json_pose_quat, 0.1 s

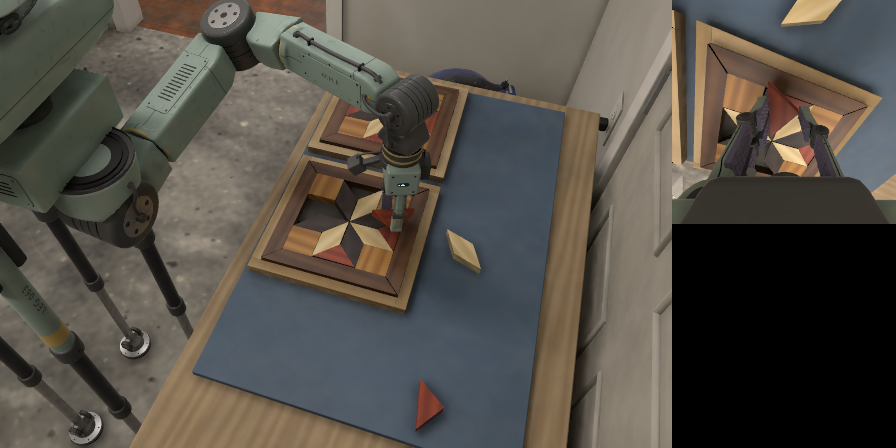R 638 207 90, 1 0 -100, 34 -94 0, 38. Base. Camera 735 -426 878, -19 58 -79, 95 31 0
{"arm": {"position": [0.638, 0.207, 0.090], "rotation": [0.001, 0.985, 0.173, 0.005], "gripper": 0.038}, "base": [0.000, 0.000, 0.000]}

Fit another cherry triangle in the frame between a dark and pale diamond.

{"arm": {"position": [0.592, 0.248, 0.088], "rotation": [-0.001, 0.997, 0.074, 0.001], "gripper": 0.034}}
